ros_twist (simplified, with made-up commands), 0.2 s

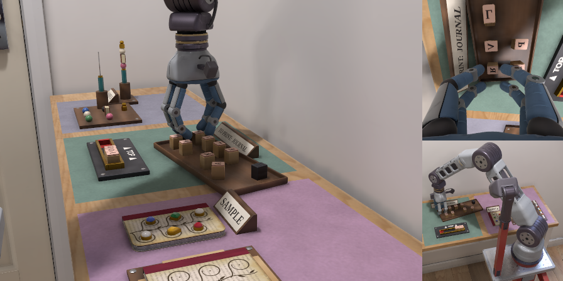R 743 387 31, 0 -1 -100, -99 -14 0, 27, tips 18 -21 147, 18 22 146, -18 21 147, -18 -21 147. Camera 488 -463 288, 31 90 -30, 95 -33 -1

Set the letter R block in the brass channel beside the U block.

twist: {linear: {x: 0.000, y: 0.000, z: 0.000}, angular: {x: 0.00, y: 0.00, z: 0.00}}
gripper: {position: 0.017}
thumb: {thumb_x: 0.000, thumb_y: 0.027, thumb_z: 0.000}
index: {index_x: 0.000, index_y: -0.034, index_z: -0.008}
middle: {middle_x: 0.000, middle_y: 0.000, middle_z: 0.000}
ring: {ring_x: 0.000, ring_y: 0.000, ring_z: 0.000}
